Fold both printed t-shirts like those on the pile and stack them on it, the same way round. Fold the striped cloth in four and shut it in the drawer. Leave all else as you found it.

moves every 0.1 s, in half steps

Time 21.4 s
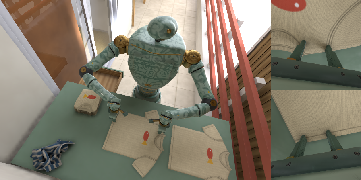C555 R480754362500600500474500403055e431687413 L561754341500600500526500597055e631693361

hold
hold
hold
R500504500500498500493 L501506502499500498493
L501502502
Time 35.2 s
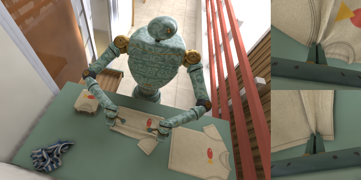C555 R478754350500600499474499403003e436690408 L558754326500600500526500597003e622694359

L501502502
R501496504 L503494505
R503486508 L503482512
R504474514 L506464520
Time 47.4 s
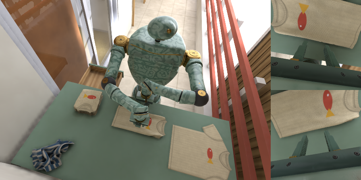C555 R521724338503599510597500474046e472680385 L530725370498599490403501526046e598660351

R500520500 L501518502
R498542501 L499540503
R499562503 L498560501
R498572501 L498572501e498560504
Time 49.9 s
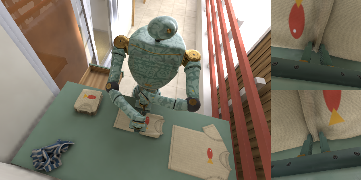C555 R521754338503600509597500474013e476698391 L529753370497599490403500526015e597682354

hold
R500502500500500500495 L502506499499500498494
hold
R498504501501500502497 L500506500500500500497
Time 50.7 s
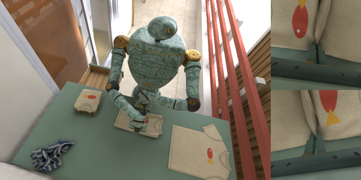C555 R521754338503600509597500475006e476698391 L529753370497599489403500526005e598682354

hold
hold
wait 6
R498486501 L500488500
R498466501 L500468500
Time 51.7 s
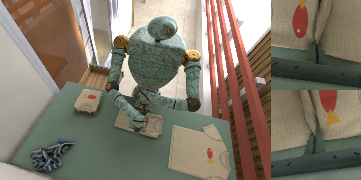C555 R521753338503600509596500474005e475697391 L529752370497599489403500526004e597682353

R500446500 L501446502
R501432502 L501432502
R501426502 L501428502
R498428501 L498428501
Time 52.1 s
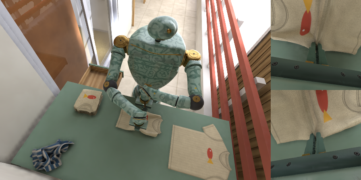C555 R521739338502600509596500474005e473691388 L529739370497599489403500526004e598672352

R499428503 L498430501
R501428502 L499430503e502452499
R501428502 L500428500e503452501
R501428502 L500430500e501450502
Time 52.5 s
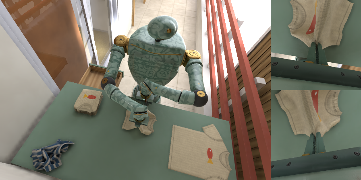C555 R521724338503600509596500474005e471680386 L529724370497599489403500526004e598660351

R498428501 L500430500e502448503
R497430502 L500430500e503450505
R491434504502502499500 L501436497502504499500
R483442504502508499500 L499444496502508499500
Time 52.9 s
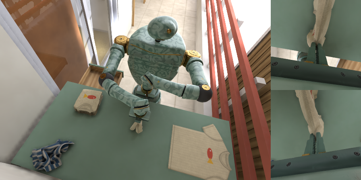C555 R520709339503600510596500473005e469669384 L529709370497599490404500527004e599650352

R481454503500516500500 L499454491500516500500
R482464505500524500500 L499464491500524500500
R479470504500528500500 L500470493500528500500
R476474504500528500500 L501474490500528500500
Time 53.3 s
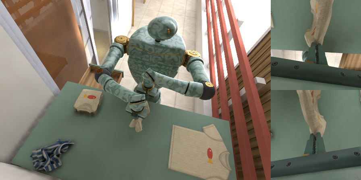C555 R515700339504600509591500458005e465662385 L529700368496599491409500542004e601646353

R473476503500530500500 L499476488500528500500
R473478503502530499500 L498478487499528498500
R471478500502528499500 L497480485500530500500
R471480495500528500500 L495482482500530500500
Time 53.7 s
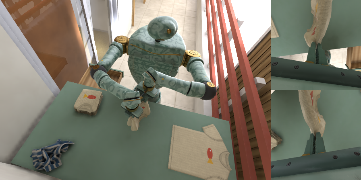C555 R510696339506599508581500441005e459657388 L529696365495600492419500558004e602647353

R468482492500528500500 L491482475500528500500e498516497
R463484488500528500500 L488482467498528501500e493518497
R460486483500528500500 L482486459498528501500e489518498
R458488477500528500500 L479488449499528498500e482522498
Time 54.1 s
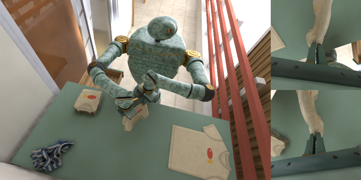C555 R502692337508599507565500424005e456654390 L526692358492599493435500576004e601650352

R456490469500528500500 L473492441499528498500e473522499
R455492465500528500500 L470494436498528501500
R455494465498528501500 L471496438498528501500
R455494465498528501500 L471494438498528501500
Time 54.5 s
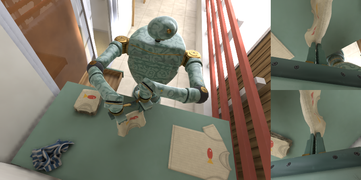C555 R492690329509599505548500412005e456653390 L520691344492600496453500588004e594654352

R455494465498528501500 L470494436498528501500
R456494467500528500500 L471494438498526501500
R465496473500522500500 L477496451498522501500
R475496480498516501500 L482498466498516501500
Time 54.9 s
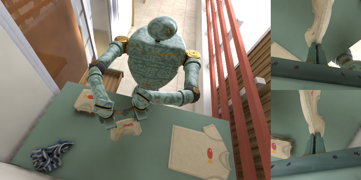C555 R483690323511599504531500405005e459651388 L514690332491600498469499595004e585657354

R487496492 L492498484
hold
R500498500500502500500
hold
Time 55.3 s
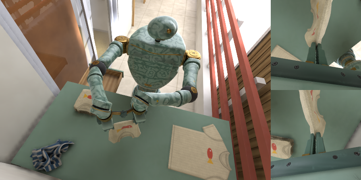C555 R481689321510599502526500403004e460651388 L513690329490599497474500596004e583657354

hold
hold
hold
L500496500
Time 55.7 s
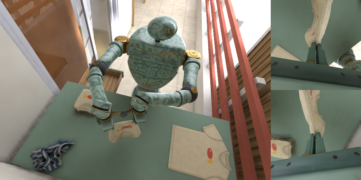C555 R481689320510599502526500403004e460651388 L513690329490599497473500596004e583657354

R501498502
L499498503500502500500
L499498503
R499498503
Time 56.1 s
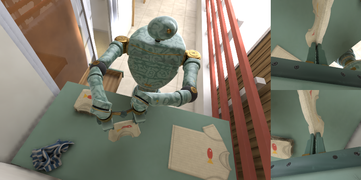C555 R481689320510599502526500403004e460651388 L512689329490599497474500597004e583657354

hold
R501498502
hold
hold
